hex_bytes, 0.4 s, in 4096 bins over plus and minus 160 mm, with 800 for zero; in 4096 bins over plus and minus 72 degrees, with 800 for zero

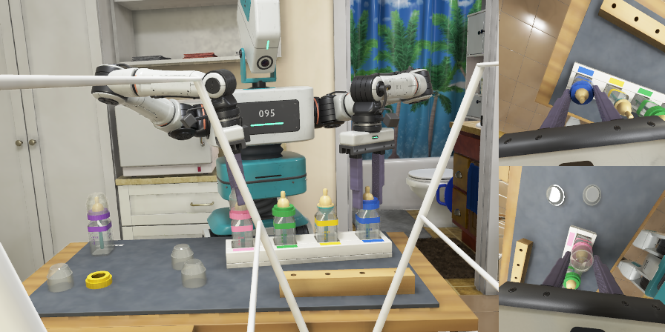R -35 264 1044, 12 99 3, -21 0 98, 51. L 262 293 1060, 0 100 0, -86 0 -52, 52. Base. Camera 1285, -1 18 98, 100 5 0

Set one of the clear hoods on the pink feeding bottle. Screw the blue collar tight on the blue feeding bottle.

8127F685D8008008007CA8017FE8047FE800CCDA09800800800
